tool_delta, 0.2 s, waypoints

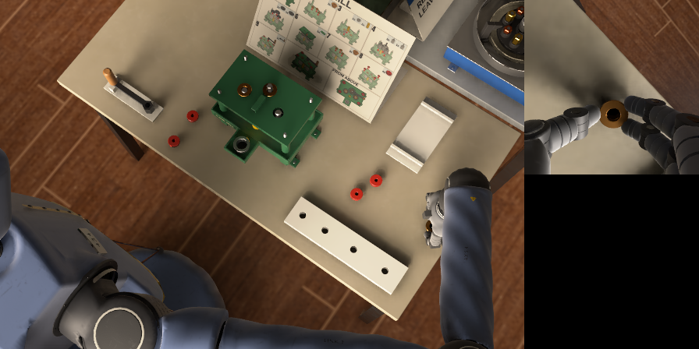R 355 1725 354, 0 100 0, 10 0 -99, 26, tips 0 -25 176, 15 24 177, -15 23 177. Base. Camera 2509, -5 96 28, 100 5 0

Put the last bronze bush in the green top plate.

R500500500500500500485t500507498i500495499m500495499 B500500500
